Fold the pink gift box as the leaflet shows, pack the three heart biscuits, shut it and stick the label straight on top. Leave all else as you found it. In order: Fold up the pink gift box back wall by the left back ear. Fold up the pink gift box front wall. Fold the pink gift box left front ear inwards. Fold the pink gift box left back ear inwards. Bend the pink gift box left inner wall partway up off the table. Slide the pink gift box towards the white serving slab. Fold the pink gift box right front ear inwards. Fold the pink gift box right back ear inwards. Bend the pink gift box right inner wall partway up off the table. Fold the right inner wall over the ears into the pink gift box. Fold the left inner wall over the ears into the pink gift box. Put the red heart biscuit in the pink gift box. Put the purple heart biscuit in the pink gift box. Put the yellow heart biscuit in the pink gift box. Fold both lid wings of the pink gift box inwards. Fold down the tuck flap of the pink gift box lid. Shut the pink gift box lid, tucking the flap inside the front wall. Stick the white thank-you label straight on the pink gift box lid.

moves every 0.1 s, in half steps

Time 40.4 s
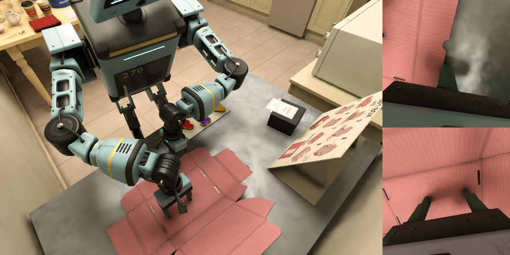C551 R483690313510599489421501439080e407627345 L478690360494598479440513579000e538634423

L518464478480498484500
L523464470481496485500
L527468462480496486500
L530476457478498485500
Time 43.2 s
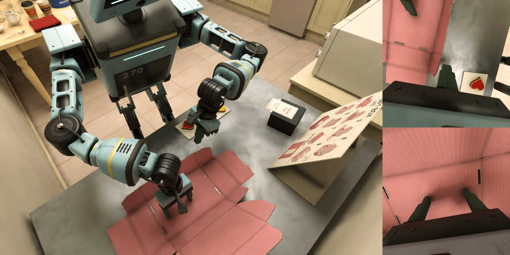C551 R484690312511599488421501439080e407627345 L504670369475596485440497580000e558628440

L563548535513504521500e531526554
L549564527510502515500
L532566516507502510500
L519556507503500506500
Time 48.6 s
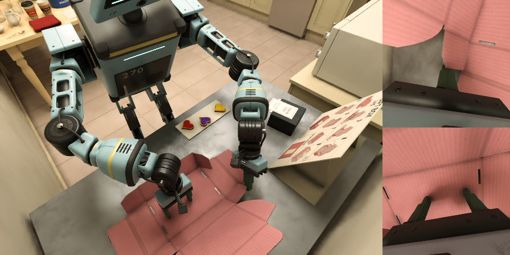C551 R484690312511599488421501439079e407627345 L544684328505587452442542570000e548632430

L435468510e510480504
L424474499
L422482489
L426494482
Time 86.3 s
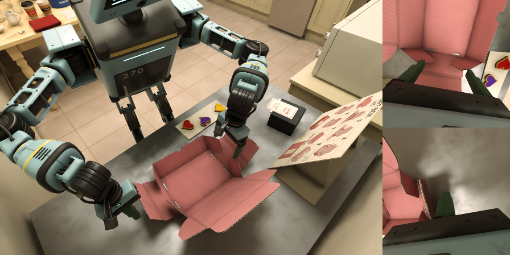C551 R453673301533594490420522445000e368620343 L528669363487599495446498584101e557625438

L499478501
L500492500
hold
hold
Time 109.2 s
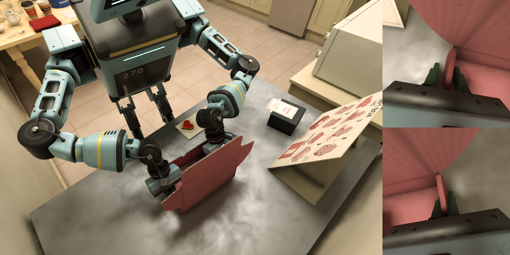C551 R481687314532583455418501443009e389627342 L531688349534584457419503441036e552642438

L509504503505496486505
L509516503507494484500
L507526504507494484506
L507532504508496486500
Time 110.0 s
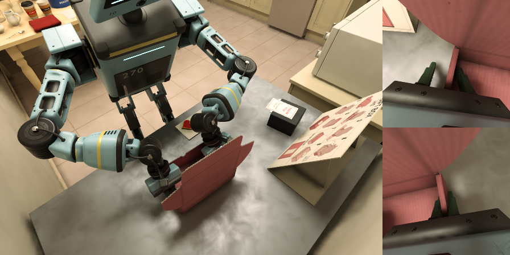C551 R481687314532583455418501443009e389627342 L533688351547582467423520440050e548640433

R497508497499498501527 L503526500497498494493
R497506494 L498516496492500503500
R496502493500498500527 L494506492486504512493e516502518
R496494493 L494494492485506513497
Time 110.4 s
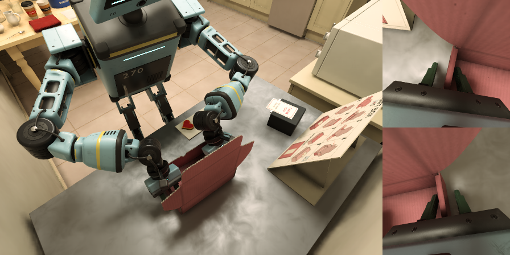C551 R481687313531584455418500442040e389626342 L532688350539584462420510440040e550640435

R498492496499500499500 L496490493487504507500
L498492496492502503500
L499496499
R500500500
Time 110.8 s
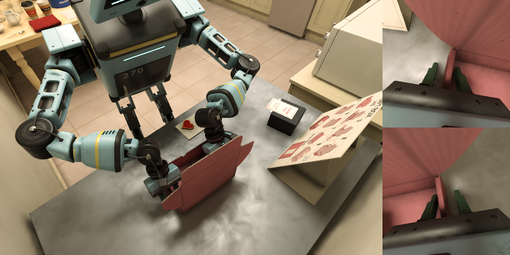C551 R481686313532583455418500442040e388626342 L531687349536583457419505441040e552640437

hold
R494488506 L495488509
R485464519 L482462522
R477442530 L473438532
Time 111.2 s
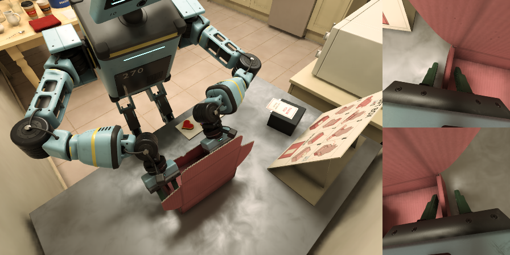C551 R479680316532583455418500442040e386624342 L529681352536583457419505441040e553639438

R471432539e470460497 L467426538
R471428536500494503496 L460428548504506501535e513466501
R474430528500482506500 L452436562511518503500e516466507
R481438515502468507500 L447458574516530504500e519476515
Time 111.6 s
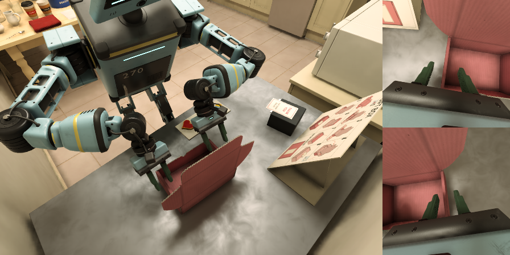C551 R473664323535584458424498435036e379615341 L519666364531585458414506449066e556633439

R487452505503458511500 L443486581523542505500
R493462496503452514500 L443502584527550506500
R497466489505448513500 L441506585529554508500
R495468487505446513500 L443506586529554508500
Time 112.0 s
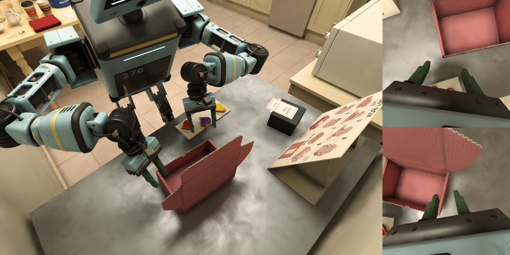C551 R471655322540588474454495411036e374610342 L506665382513593466401508486075e560632443

R495468487502446513500 L443506586529552508500e509498511
R494470489502446513500 L444512585529550508500e504500507
R493470487503446514500 L447518582526550508500
R494468486503448514500 L459534563521538507500
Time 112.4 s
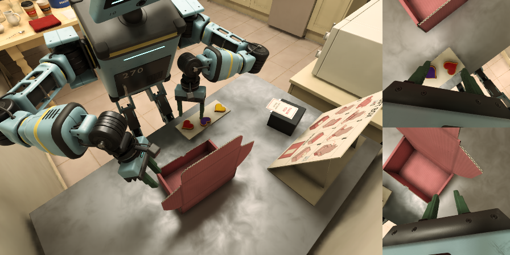C551 R470648319538592492493494400036e375607342 L495668400498598483403502524075e561632445

R493470487502448513500 L478554535513520504500
R494470486502448513500 L490550513504508501500
R494472483502450513500 L497526503
R498472482503452511500
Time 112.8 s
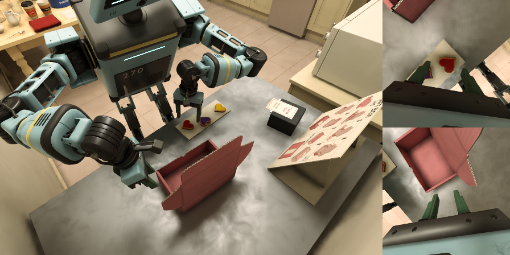C551 R469641316530595507532497405036e382605342 L493676403496599486405501530075e560638447

R501472476503454511500
R510476466502462510500
R521482454500472508500
R528488450500480506500
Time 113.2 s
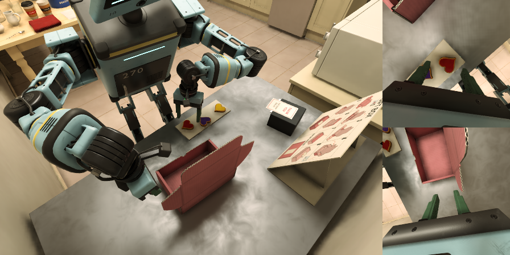C551 R472637308521597516556501417036e397602343 L493676403496599486405501530075e560638447

R530496454
R529500461
R520500470497500500500
R509500484
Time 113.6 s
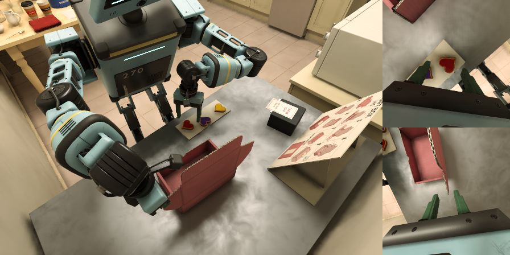C551 R477636300520597516558501419036e415600348 L493676403496599486404501530075e560637447

hold
hold
hold
L499518501500494500500
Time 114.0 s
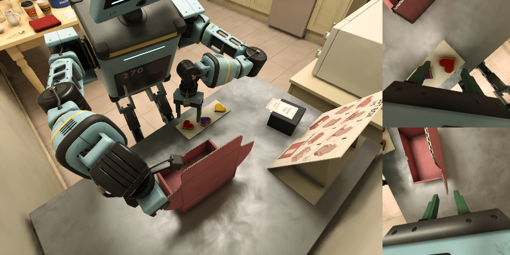C551 R477636300520597515558501419036e416600348 L493677403496599486404501529075e560637447

L496538502500490500500
L496544502501490501500
L497540500
L499536501500498500500
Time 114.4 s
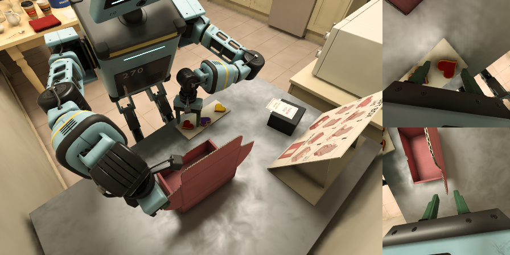C551 R477636300520597515558501419036e416600348 L492686403497599487403500524075e559643448

L500528500
L500516500
hold
hold
L500500500500500500497
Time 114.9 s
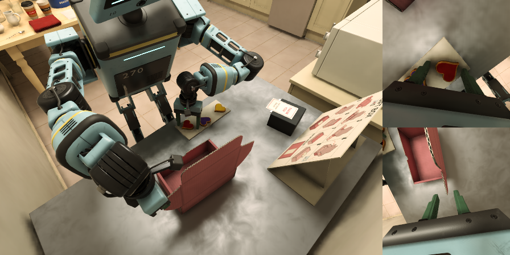C551 R477636300520597515558501419036e416600348 L492689403497599487403500523075e559645449

hold
hold
L500500500500500500497
hold
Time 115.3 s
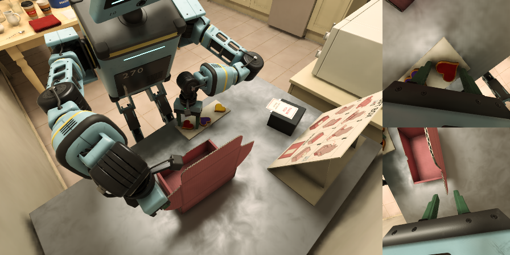C551 R477636300520597515558501419036e416600348 L492689403497599487403500523069e559645449

L500498500500500500497
hold
L500500500500500500497
hold
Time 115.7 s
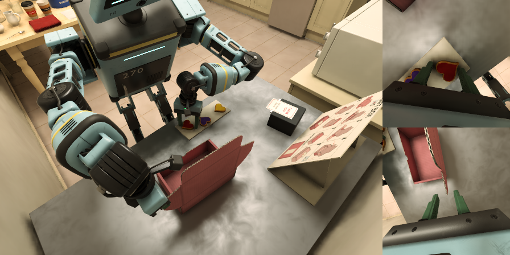C551 R477636300520597515558501419036e416600348 L492689403497599486403500523063e559645449

L500500500500500500497
L500500500
L500500500500500500497
hold
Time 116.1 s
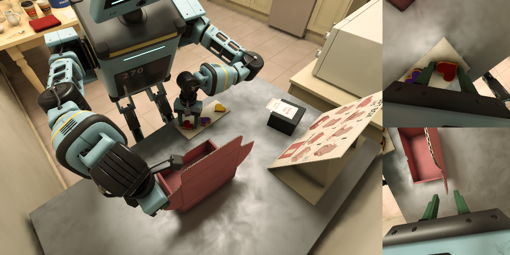C551 R477636300520597515558501419036e416600348 L492689403497599486403500523057e559645449

L500500500500500500497
hold
L500500500500500500497
hold
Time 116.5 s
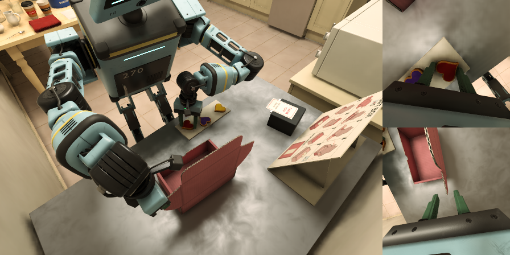C551 R477636300520597515558501419036e416600348 L492689403497599486403500523052e559645449

L500500500500500500497
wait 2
L500496500
L500478500
L500456500
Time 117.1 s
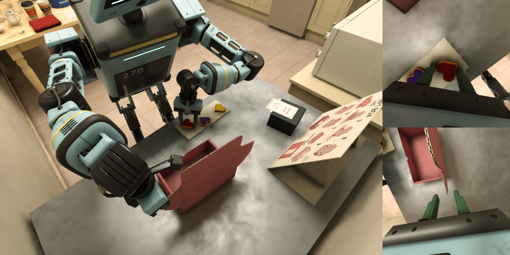C551 R477636300520597515558501419036e416600348 L492685403497599486403500523051e559644449

L500444500e504466484
L500446500e504464484
L500466500
hold
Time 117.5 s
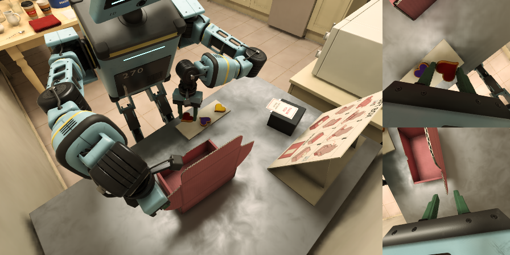C551 R477636300520597515558501419036e416600348 L492676403497599486403500523051e560638446

L500500500
hold
L499494499
L500464497500498500500
L498436487500494500500e502438477
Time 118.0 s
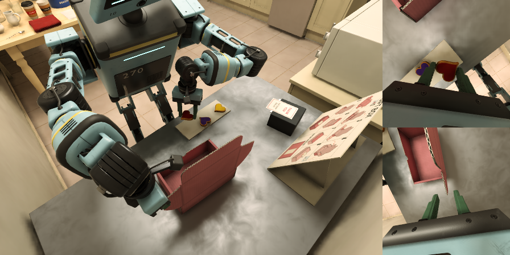C551 R477636300520597515558501419036e416600348 L492671403497599486402500522051e560636445

L496440449500480500500e486436459
R500500500 L495460410500466500500e466460446
L493482386500458500500e453478439
L492496377500454500500
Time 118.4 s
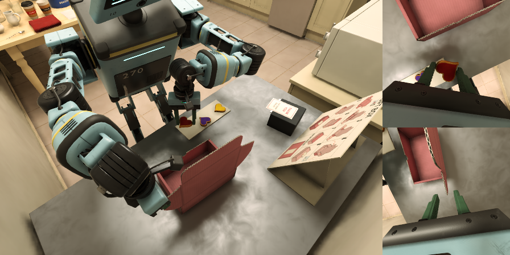C551 R477637300520597515558501419036e416600348 L491663382501599486400500496051e553625434

L492500374500454500500
L491500376499454499500
L493500380499454499500
L494504384497456500500
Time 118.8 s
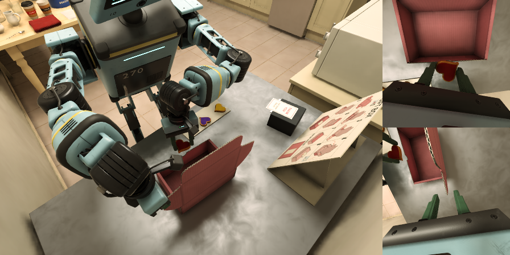C551 R477636300520597515558501419036e416600348 L489663355506599488408501462051e537623420

L494520395497460500500
L495540407497464500500
L497564439499478499500
L499582475499492499500e474532495
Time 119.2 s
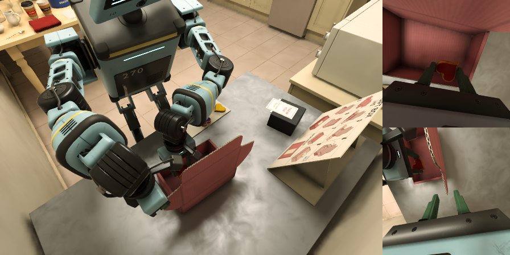C551 R477637300520597515558501419036e416600348 L488674339508599490418501443051e520624412

L501584496
L501574499
L500558500
L499540501500500500513
